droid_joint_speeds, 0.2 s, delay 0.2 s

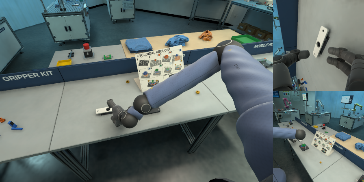R joints 84 34 -120 130 -17 -68 -60, 664 13 79, 73 31 -61, -57 -23 -79, 48, tips 0 -36 159, 15 35 161, -15 35 160. Torso joints 793. Base. Head -13 44. Camera 136 -24 752, 70 -16 -70, -23 -97 0

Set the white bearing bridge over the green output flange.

[0.15, -0.15, 0.08, -0.08, -0.77, 0.35, 0.84, 0.68, 0.000, 0.000, 0.000, 0.000, 0.000, 0.000, 0.000, 0.000, 0.000, 0.002, 0.000, 0.000, 0.00, 0.00, 0.00]
